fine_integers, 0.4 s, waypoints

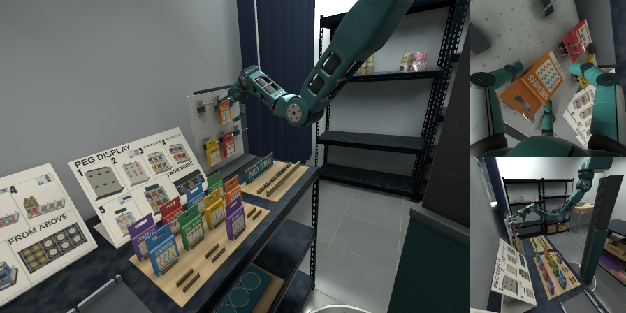R 712 139 293, 59 35 -73, -76 55 -35, 89, tips 0 -54 153, 43 25 152, -48 28 153. Base. Camera -236 462 462, 88 -31 -37, -37 -92 -11
71167,13930,29279,-12114,20565,25,8950,0,-5394,15263,4290,2477,15208,-4822,2784,15274,0,0,0

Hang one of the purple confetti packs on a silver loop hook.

65685,11189,30123,-12112,20569,24,8802,0,-5267,15263,4506,2628,15305,-4578,2637,15276,-1,-2,-2
